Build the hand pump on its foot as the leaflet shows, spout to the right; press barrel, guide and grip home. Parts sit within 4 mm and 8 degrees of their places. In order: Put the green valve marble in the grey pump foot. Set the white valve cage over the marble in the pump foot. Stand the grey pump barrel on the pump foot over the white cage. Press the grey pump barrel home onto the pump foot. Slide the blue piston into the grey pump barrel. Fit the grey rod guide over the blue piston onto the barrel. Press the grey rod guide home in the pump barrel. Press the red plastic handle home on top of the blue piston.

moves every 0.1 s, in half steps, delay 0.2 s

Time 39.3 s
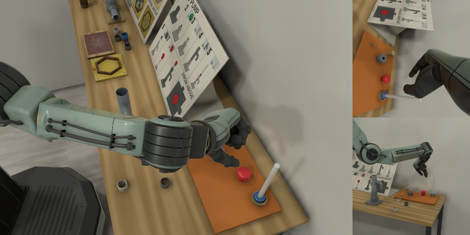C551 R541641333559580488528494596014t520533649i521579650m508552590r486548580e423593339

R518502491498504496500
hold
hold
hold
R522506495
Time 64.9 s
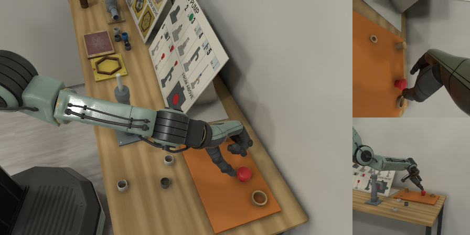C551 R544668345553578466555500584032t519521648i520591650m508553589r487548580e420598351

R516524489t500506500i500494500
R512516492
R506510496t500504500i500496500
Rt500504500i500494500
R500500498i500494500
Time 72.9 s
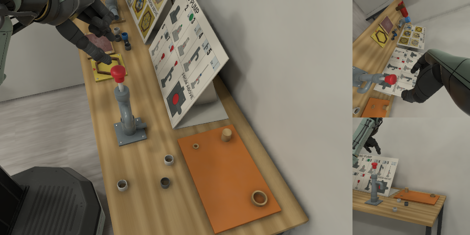C551 R463601382557582501497500600039t519516649i519596650m508552589r487548580e380617359

hold
hold
hold
hold
hold
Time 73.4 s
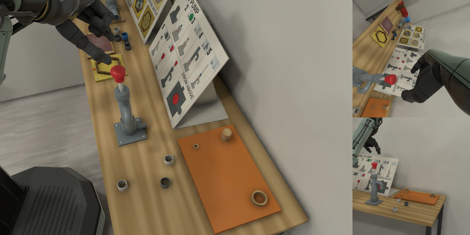C551 R463601382557582501497500600039t519516649i519596650m508552589r487548580e380617359

done
